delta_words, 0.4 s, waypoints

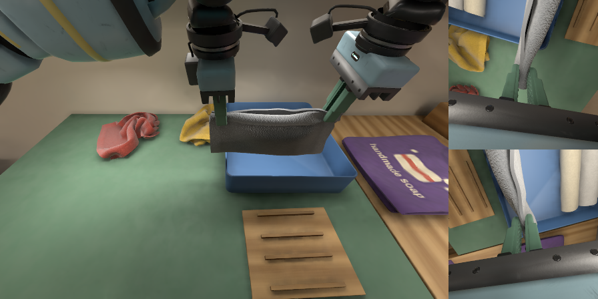R 207 182 283, -5 99 16, -1 -16 99, 8. L -6 185 280, 4 99 16, 1 16 -99, 13. Base. Head 0 45. Camera 415, 0 71 71, 100 0 0

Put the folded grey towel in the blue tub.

R right 67 down 30 away 60 tipaway 6 close 2 L right 65 down 31 away 61 tipaway 6 close 4 B500500500 E500499
